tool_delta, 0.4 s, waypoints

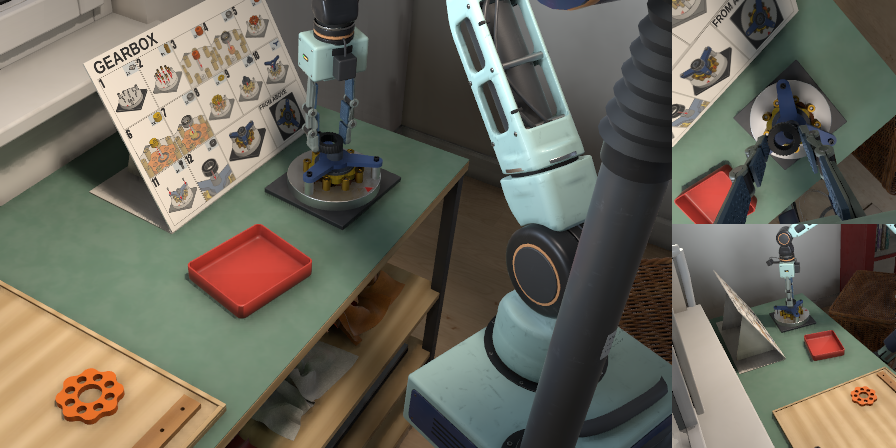R 17 784 1199, -1 100 -1, 89 1 46, 47. Base. Camera 903, 2 63 77, 100 -4 0

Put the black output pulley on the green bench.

R472351498500500500490 B500500500
